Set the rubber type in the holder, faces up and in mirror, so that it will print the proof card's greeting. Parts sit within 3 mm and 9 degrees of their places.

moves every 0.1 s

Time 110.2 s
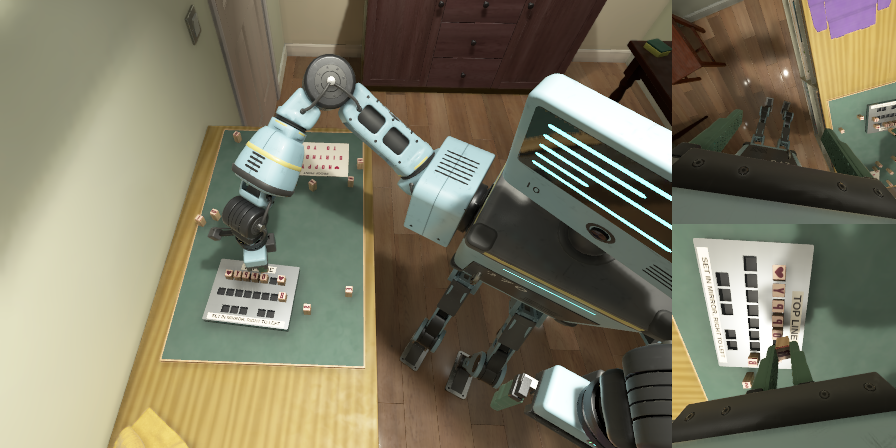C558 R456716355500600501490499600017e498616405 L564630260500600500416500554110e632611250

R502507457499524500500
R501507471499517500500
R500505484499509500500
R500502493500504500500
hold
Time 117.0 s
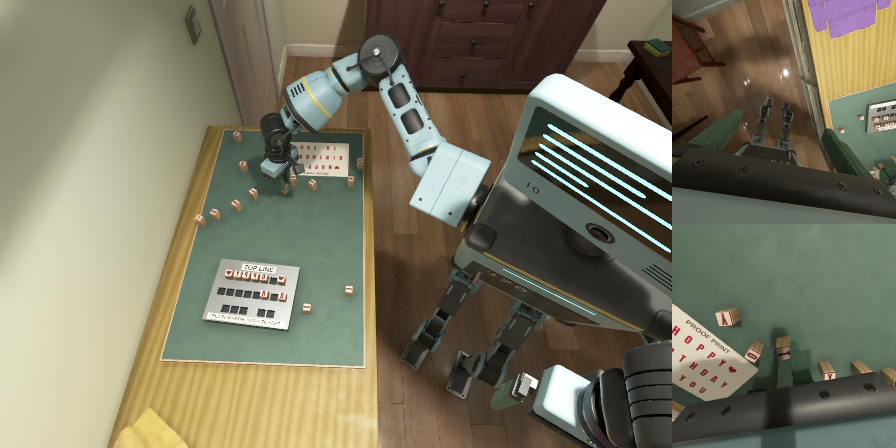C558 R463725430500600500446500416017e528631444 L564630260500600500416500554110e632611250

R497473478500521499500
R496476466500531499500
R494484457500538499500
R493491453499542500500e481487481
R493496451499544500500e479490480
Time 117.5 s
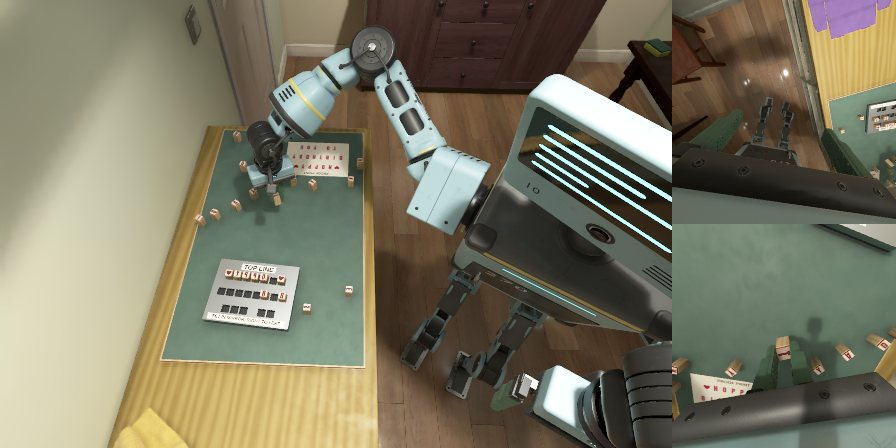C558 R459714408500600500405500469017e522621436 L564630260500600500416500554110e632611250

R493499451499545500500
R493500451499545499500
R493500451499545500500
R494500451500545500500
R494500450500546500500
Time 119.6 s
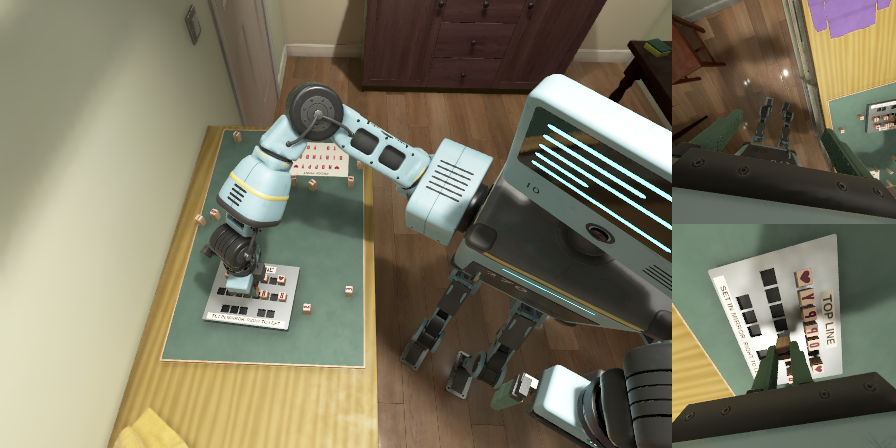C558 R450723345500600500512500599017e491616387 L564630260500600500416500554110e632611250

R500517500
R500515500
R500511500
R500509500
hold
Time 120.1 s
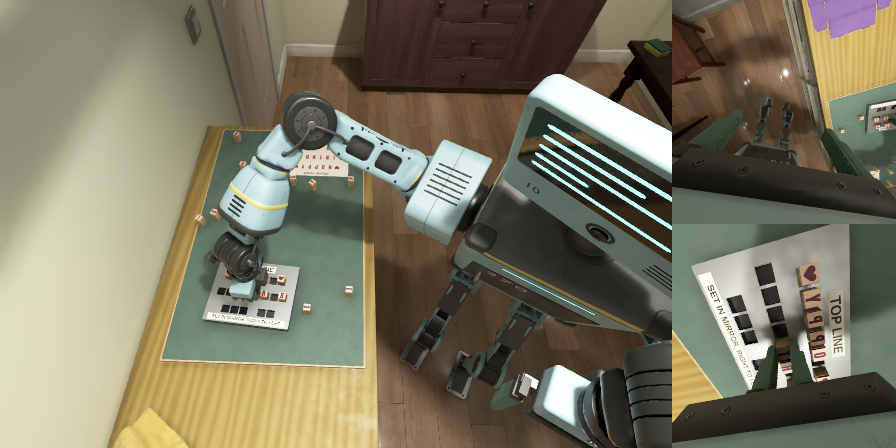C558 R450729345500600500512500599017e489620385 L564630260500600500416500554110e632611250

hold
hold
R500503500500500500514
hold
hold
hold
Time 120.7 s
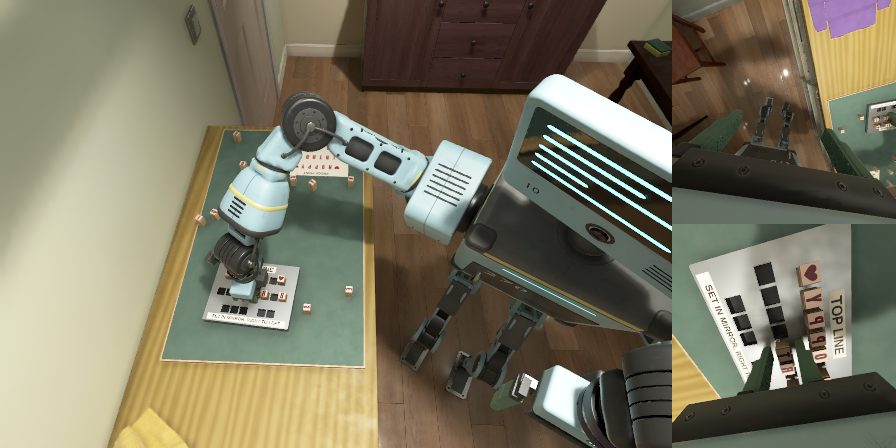C558 R450730345500600500512500599031e489620384 L564630260500600500416500554110e632611250

R500499500
hold
hold
hold
R500495500
R500489500
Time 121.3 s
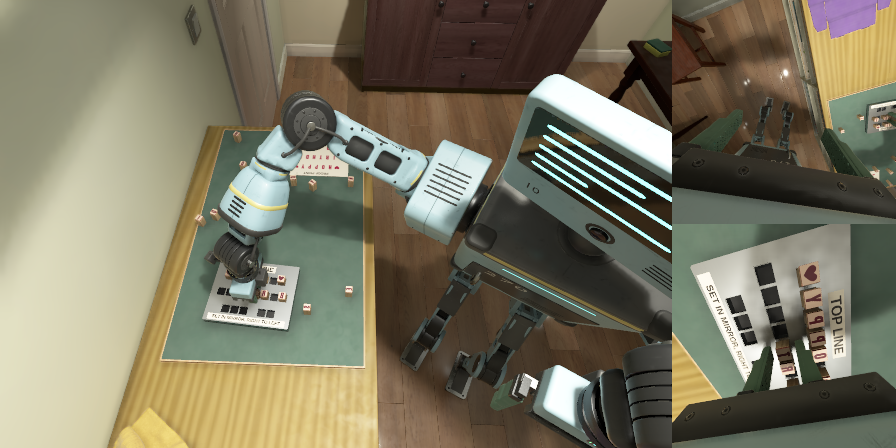C558 R450729345500600500512500599031e489620385 L564630260500600500416500554110e632611250

R499484502500499500500
R497481506500497500500
R491484515500491500500
R484489527500484500500
R475494541500477500500
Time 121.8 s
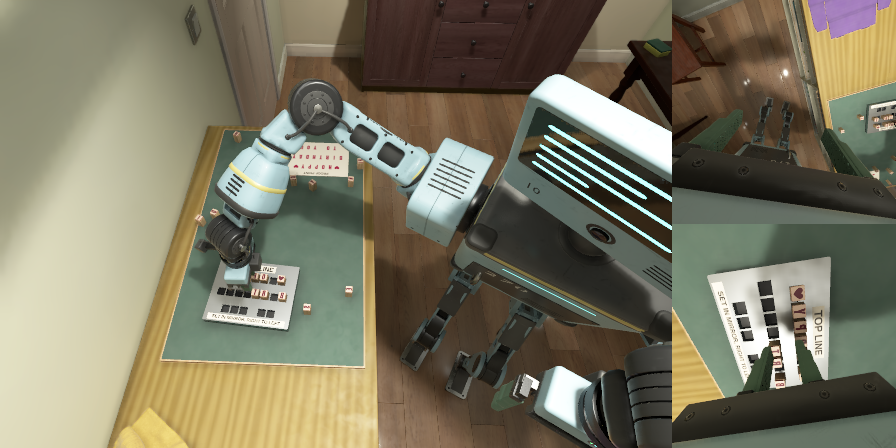C558 R446720351500600500498500600031e492618393 L564630260500600500416500554110e632611250

R468498551500471501500
R465501557501467501500
R465501558501465501500
R464501559501465501500
R464502559501465501500
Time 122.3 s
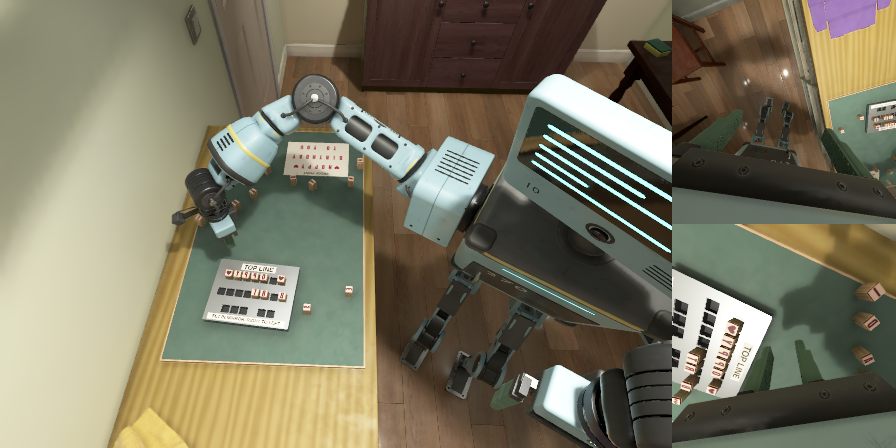C558 R428720382500600500441500581031e492632411 L564630260500600500416500554110e632611250

R466505556501466500500
R468508551500469500500
R475509540500476501500
R483508528501483501500
R490505515501490501500
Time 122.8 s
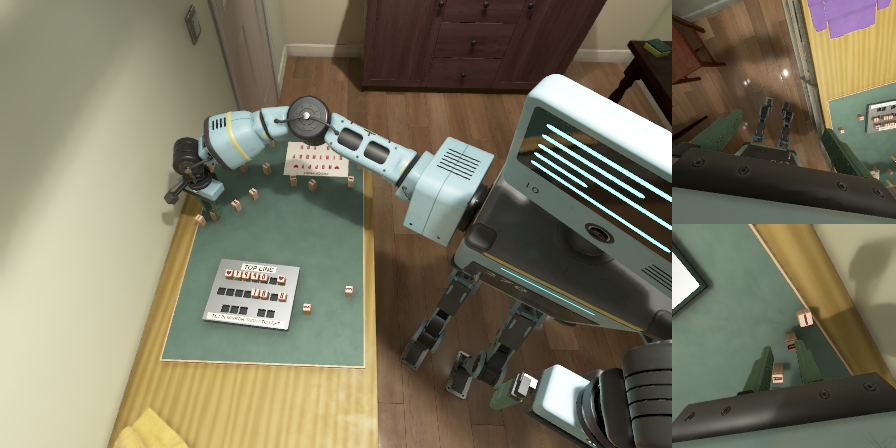C558 R413724407501600499409501542031e488649414 L564630260500600500416500554110e632611250

R496503506
R498500502
hold
hold
hold
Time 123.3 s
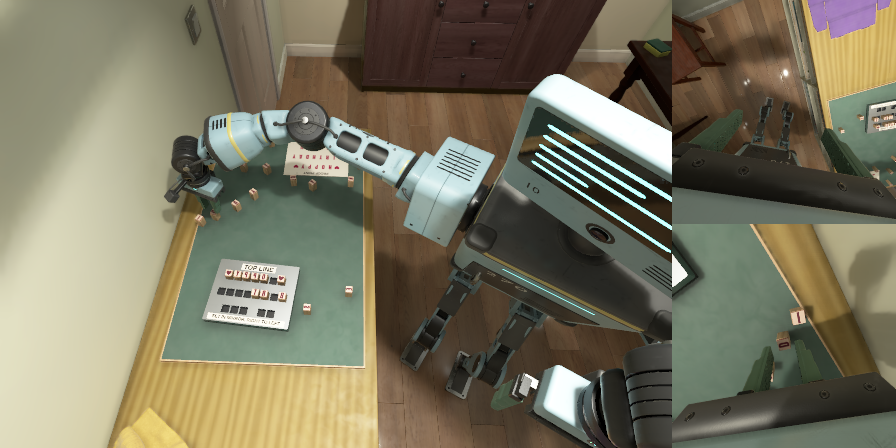C558 R412724408500600500408500539031e487651414 L564630260500600500416500554110e632611250

R500505500500498500500
R500509501500497500500
R500512501500498500500
R500513500
R500511500500499500500
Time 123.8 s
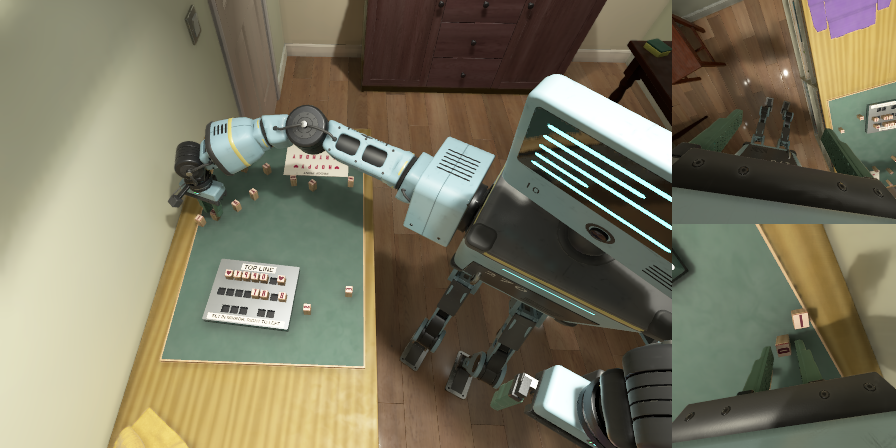C558 R412730409500600500407500536031e487654414 L564630260500600500416500554110e632611250

R500507500
R500503500
hold
R500500500500500500469
hold
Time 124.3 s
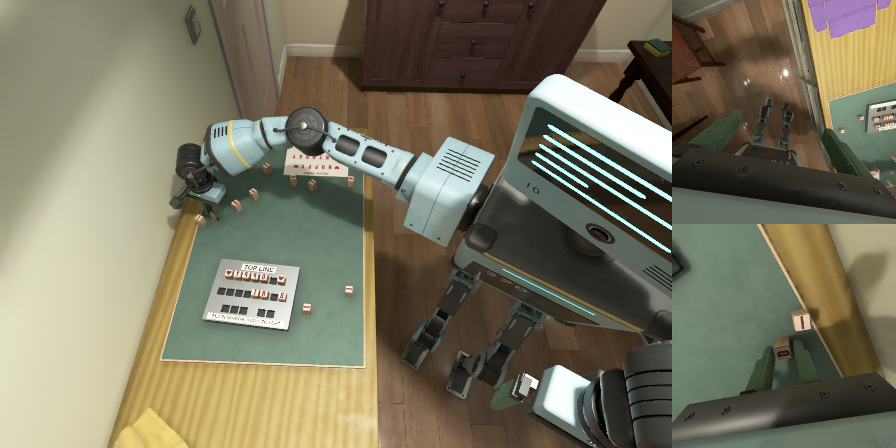C558 R412731409500600500407500536020e487655414 L564630260500600500416500554110e632611250

hold
hold
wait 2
R500494500
R500487499500501500500
R502479495500503500500
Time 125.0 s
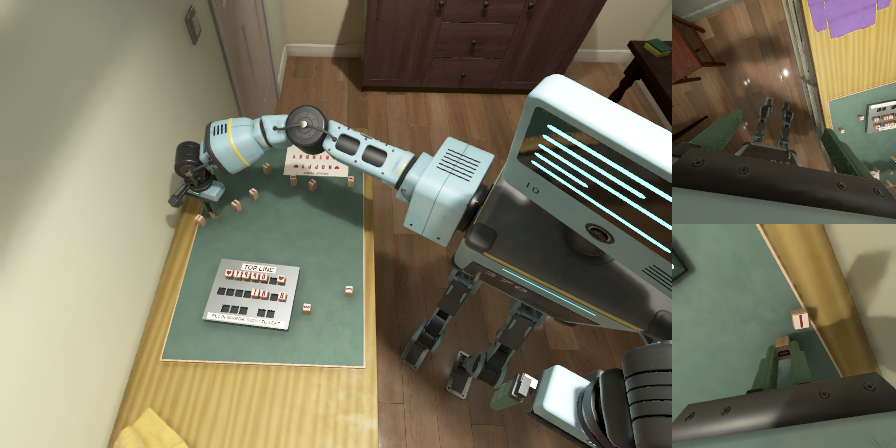C558 R412729409500600500407500536017e487654414 L564630260500600500416500554110e632611250

R506474489500506500500
R510472478500514500500
R515475466500521500500
R520483455500527499500
R522490449500531499500
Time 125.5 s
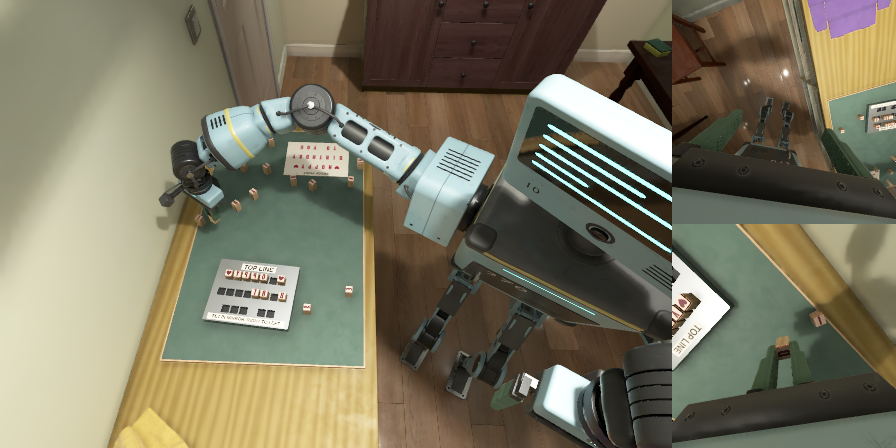C558 R417716396499600500419499558017e490638413 L564630260500600500416500554110e632611250

R523496447499533499500
R523499446499533500500
R523501447499533500500
R523502447499533499500
R522504449499532499500
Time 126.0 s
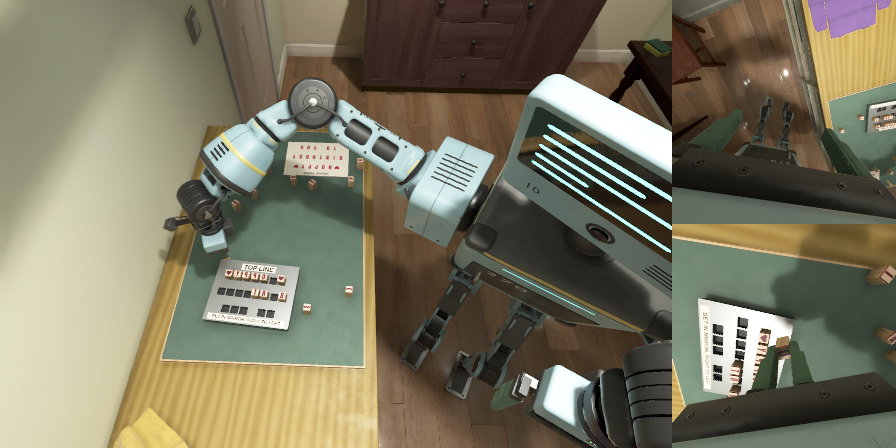C558 R430715367500600500468500595017e490627402 L564630260500600500416500554110e632611250

R520507454500529499500
R516507464500523500500
R511507475499516500500
R506504486499509500500
R502502495499504500500
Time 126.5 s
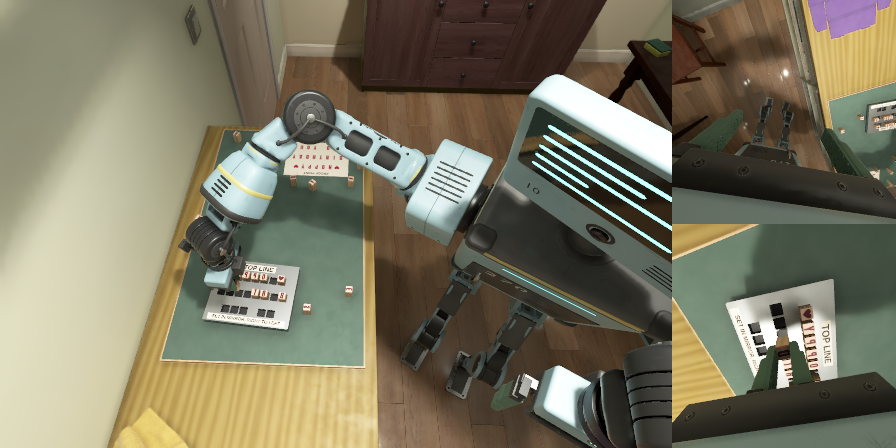C558 R438718347500600500511500599017e488622389 L564630260500600500416500554110e632611250

R500501499
hold
hold
R500503500
R500507500
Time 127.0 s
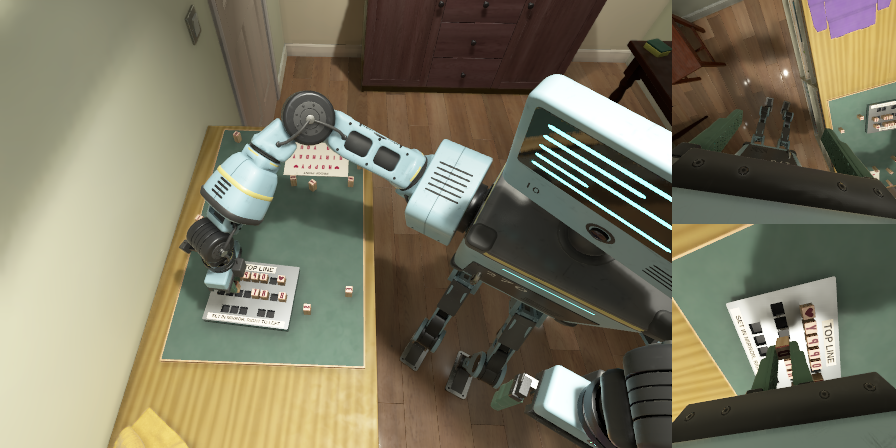C558 R438720346500600500512500599017e488623389 L564630260500600500416500554110e632611250

R500512500
R499515500
R499516500
R500515500
R500512499
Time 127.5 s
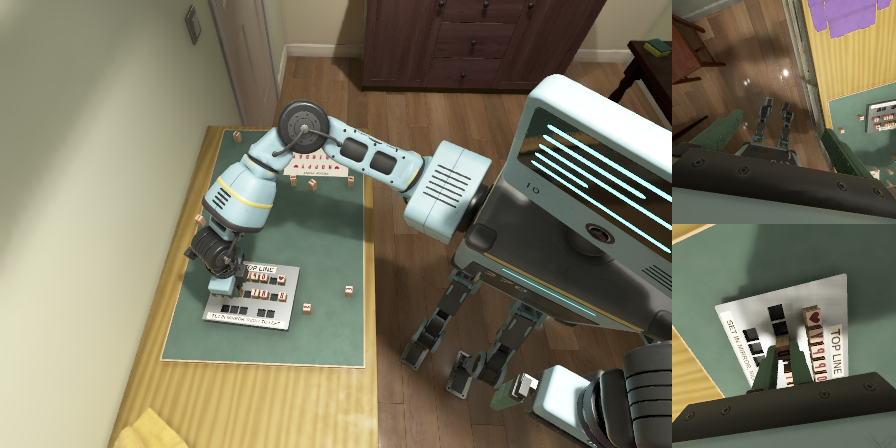C558 R438728346500600500512500599017e486626388 L564630260500600500416500554110e632611250

R500509500
R500505500
hold
hold
hold
R500501500500500500514
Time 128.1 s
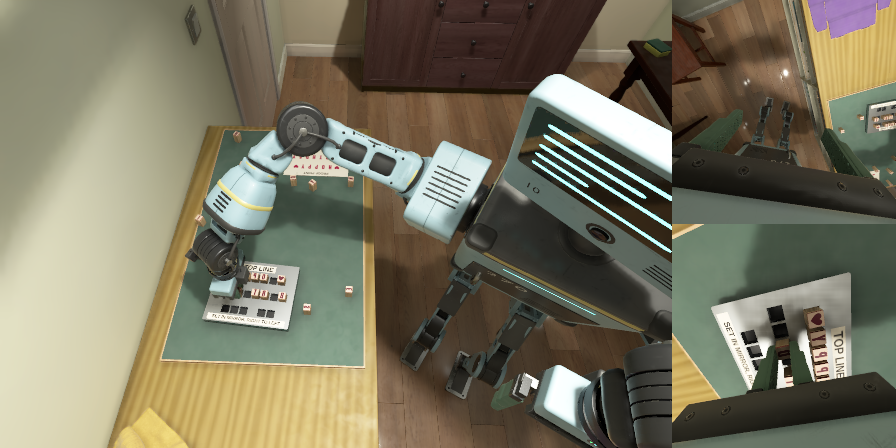C558 R438729346500600500512500599019e485627387 L564630260500600500416500554110e632611250

hold
hold
hold
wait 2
Re499503503
Re498509510
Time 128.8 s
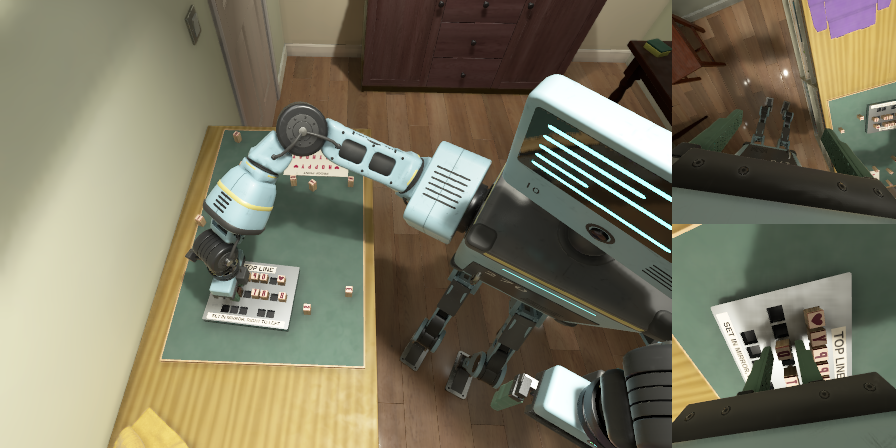C558 R438729346500600500512500599031e485628388 L564630260500600500416500554110e632611250

Re497515517
Re496518519
Re497519519
Re497521517
Re498521516
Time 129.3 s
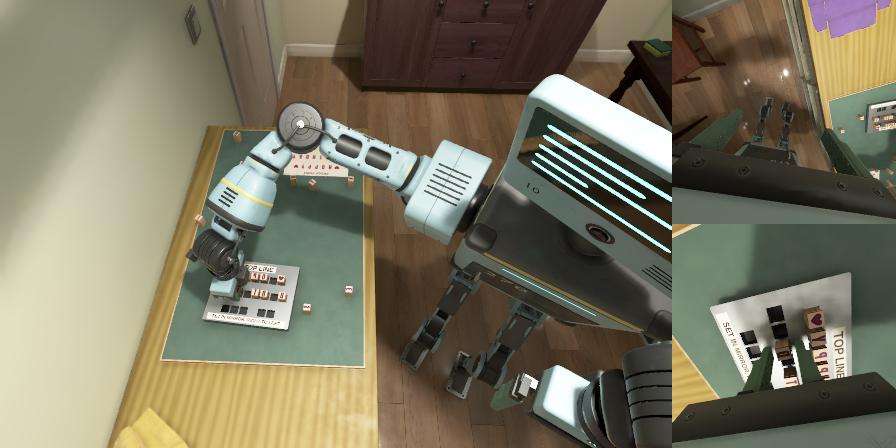C558 R438729346500600500512500599031e484638397 L564630260500600500416500554110e632611250

Re498521514
Re498524513
R500500500e499523512
Re499523510
Re499519507
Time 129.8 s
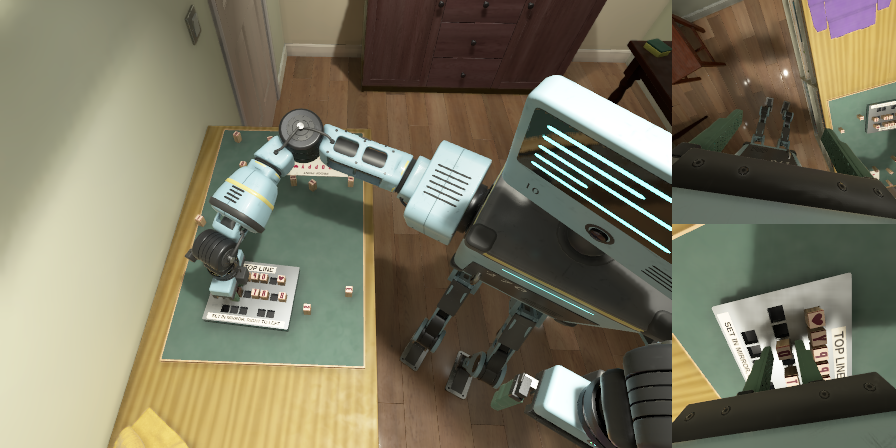C558 R438729346500600500512500599031e483650404 L564630260500600500416500554110e632611250

Re499517505
Re499515504
Re499513503
Re499509502
Re499508501
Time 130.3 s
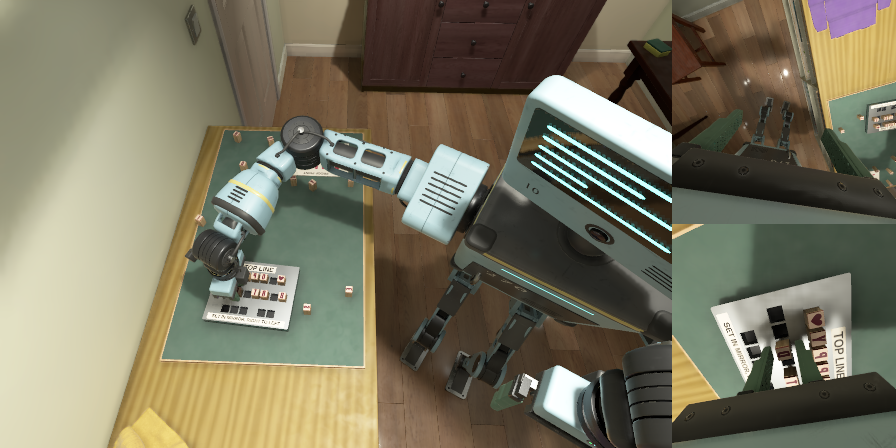C558 R438729346500600500512500599031e483657407 L564630260500600500416500554110e632611250

Re499507500
Re499506500
Re499506500
Re499506500
Re499506500
Re499506500
Re499506500
Re499506500
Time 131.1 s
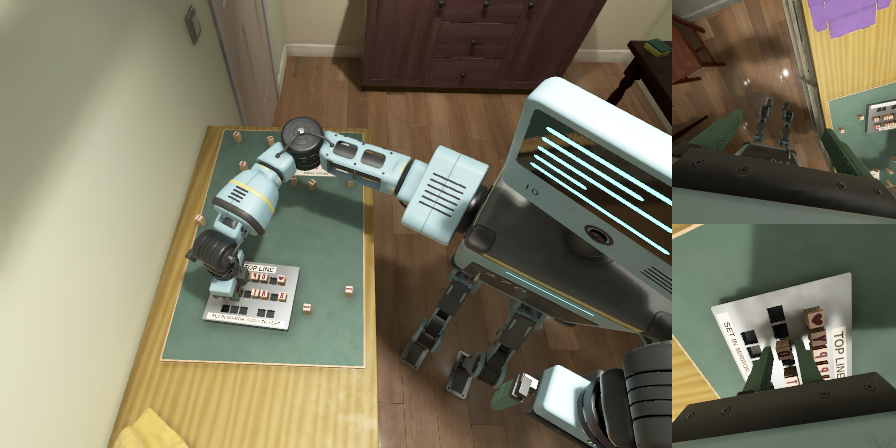C558 R438729346500600500512500599031e483658407 L564630260500600500416500554110e632611250

R500496500e501516503 Le500500499
R500491500
R500485504
R501478507500502500500
R508481513500505500500
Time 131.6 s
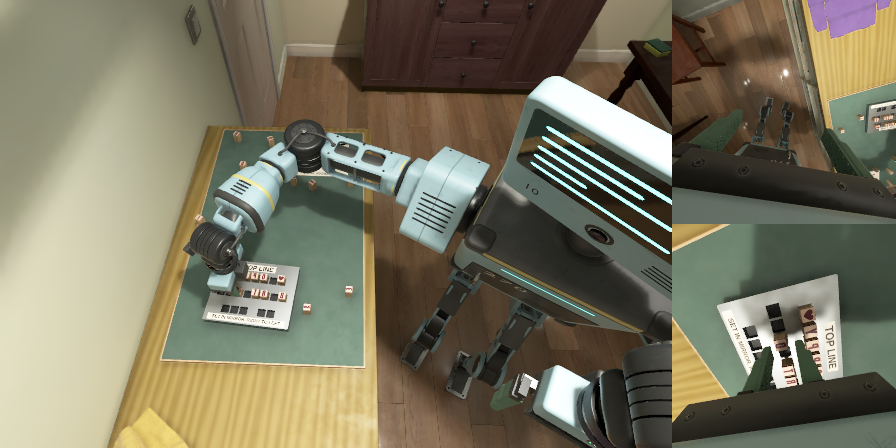C558 R439723348500600500514500599031e484662409 L564630260500600500416500554110e632611250

R516486521500508500500
R525493534500512500500e520517536
R532498544500515499500e529520543
R536501550500518499500e537521546
R537501551500519499500e542524543
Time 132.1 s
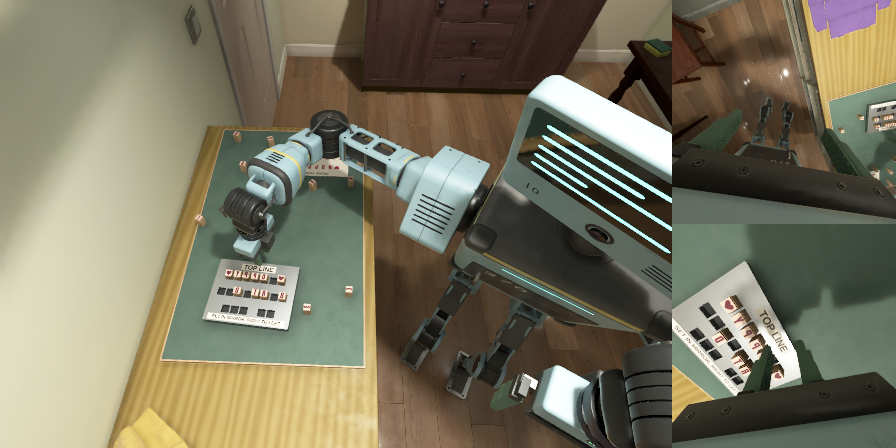C558 R455720369500600500540500591031e498672429 L564630260500600500416500554110e632611250

R537500552500518500500e547525539
R538501552500518499500e551521536
R538502552500519499500e554515532
R538502551500519499500e558505530
R538501551500519499500e561500526
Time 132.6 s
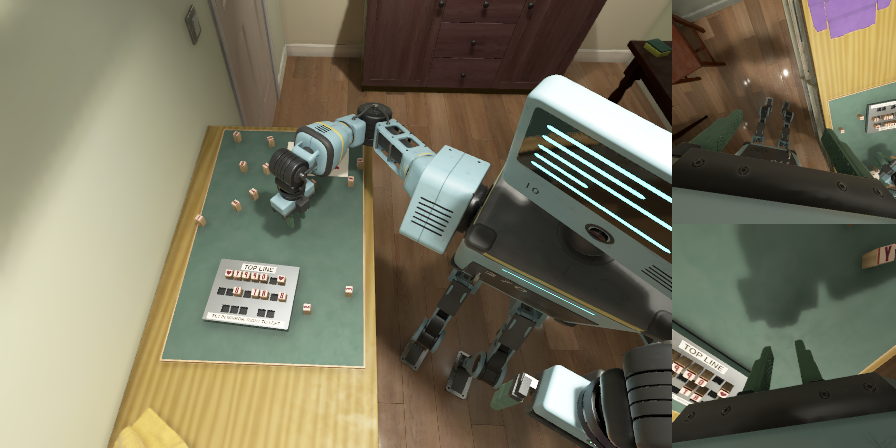C558 R474720395499600500567501574031e527681449 L564630260500600500416500554110e632611250

R538501552500518499500
R538501552500518499500
R537500551500519499500
R537500551501519499500
R537501552501518500500
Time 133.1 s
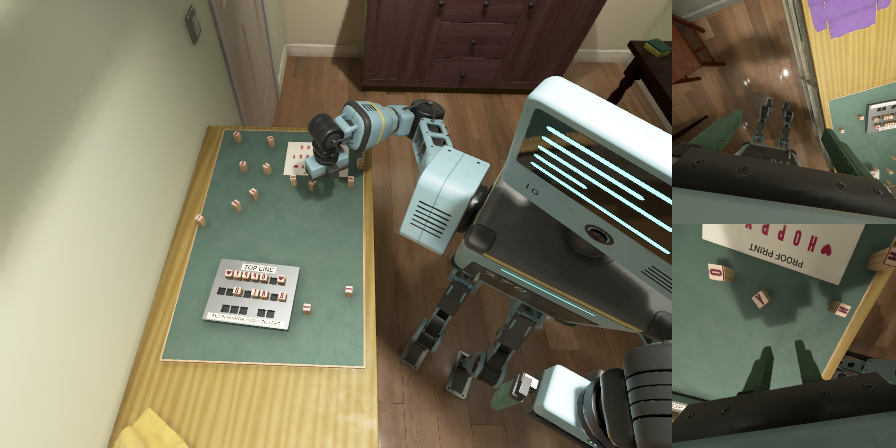C558 R496720423500600500589500545031e563684455 L564630260500600500416500554110e632611250

R537502552500518500500
R537502552500518499500
R535504549500518499500
R533507545500517500500
R526509536501513500500
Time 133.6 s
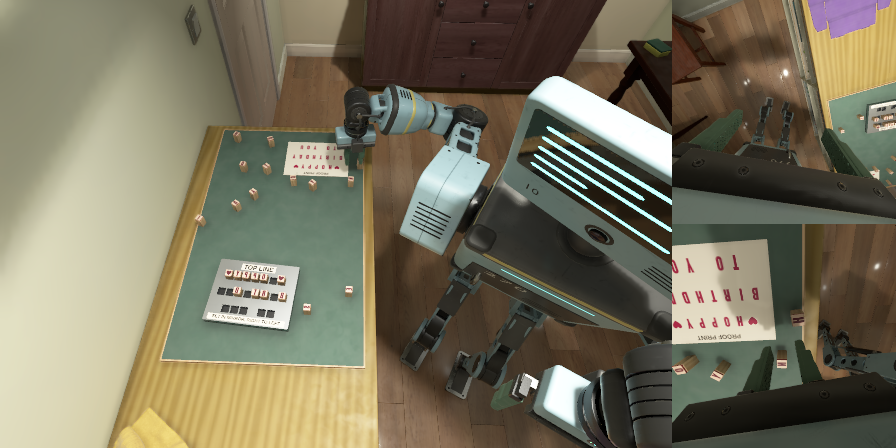C558 R518722452500600499599500510031e591683448 L564630260500600500416500554110e632611250

R518508526501509500500
R510506515500505500500
R504504506500502500500
R501502502
hold
hold
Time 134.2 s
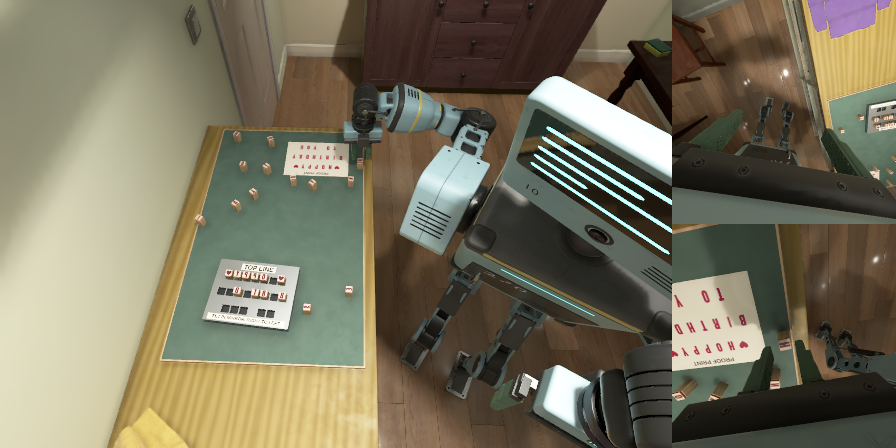C558 R522724458500600500600500504031e596684446 L564630260500600500416500554110e632611250

R500504500
R501508500500499499500
R501511500
R501512500500499500500
R501510500
